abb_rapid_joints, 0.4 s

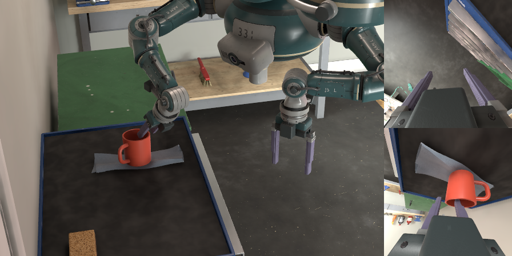R joints 79 25 -113 88 77 -104 -2, 285 -254 94, -22 -63 -74, 94 -34 1, 34. L joints 63 57 -80 128 71 -89 70, 255 186 120, 0 0 -100, 0 -100 0, 80. Torso joints 766. Camera 1491 765 1036, -70 -50 -51, -56 83 -3
T_ROB_R: MoveAbsJ [78.6,25.0,-113.4,88.3,77.4,-104.0,-1.7], vmax, fine, tool0;
T_ROB_R: g_MoveTo 33.7;
T_ROB_L: MoveAbsJ [63.2,57.0,-80.3,128.4,70.7,-88.7,70.4], vmax, fine, tool0;
T_ROB_L: g_MoveTo 80.0;
Set_torso [766.3];

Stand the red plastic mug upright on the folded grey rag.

T_ROB_R: MoveAbsJ [93.0,21.0,-118.9,96.3,92.6,-104.3,4.3], vmax, fine, tool0;
T_ROB_L: MoveAbsJ [63.5,57.0,-80.1,128.6,71.2,-89.1,70.5], vmax, fine, tool0;
Set_torso [763.7];
